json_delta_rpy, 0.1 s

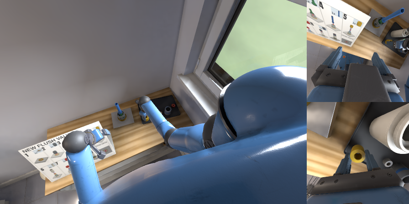R 510 -207 57, 0 0 -100, 46 -89 0, 43. L 403 115 307, 33 -10 -94, 9 -99 14, 94. Base. Camera 92 -35 949, 48 -27 -83, -50 -87 0

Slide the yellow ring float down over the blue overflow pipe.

{"right": {"position": {"x": 1.1, "y": 4.4, "z": 18.5}, "rotation": {"roll": -0.1, "pitch": -0.2, "yaw": 0.0}, "grip": 0.42}}
